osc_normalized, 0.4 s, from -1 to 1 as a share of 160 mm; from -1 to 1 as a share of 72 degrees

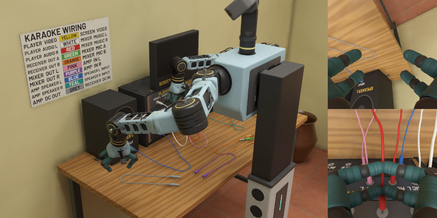R 465 -66 205, 5 0 -100, 1 100 0, 0, tips 19 -4 109, 19 6 110, -19 6 106, -19 -7 106. L 291 486 191, 27 -16 -95, 51 86 0, 57, tips 19 36 119, 19 -37 119, -19 -37 119, -19 36 119. Base. Camera -705 1323 1015, 61 -67 -41, -74 -67 -1

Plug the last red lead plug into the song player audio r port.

[0.041, -0.001, -0.034, 0.004, -0.003, 0.000, 1.00, 0.000, 0.000, 0.000, 0.000, 0.000, 0.000, 0.000, 0.000, 0.000, 0.000, 0.000, 0.000, 0.000, 0.000, 0.000, 0.000, 0.000, 0.000, -0.03, 0.000, 0.000, 0.000, 0.000, 0.000, 0.000, 0.000, 0.000, 0.000, 0.000, 0.000, 0.000, 0.000, 0.000, 0.000]
